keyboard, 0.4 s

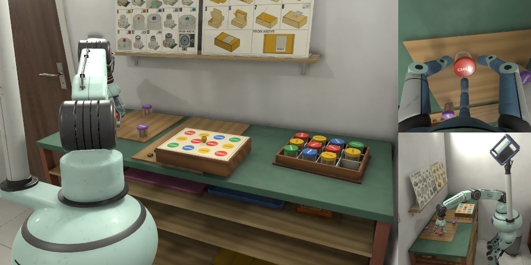R -402 477 1452, 7 99 10, 88 -10 47, 56, tips 0 -36 146, 31 18 147, -31 18 147. Base. Camera 535, -2 37 93, 100 5 0

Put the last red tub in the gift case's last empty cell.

> f4 x2 thumb 0 3 0 index -3 -2 0 middle 3 -1 0
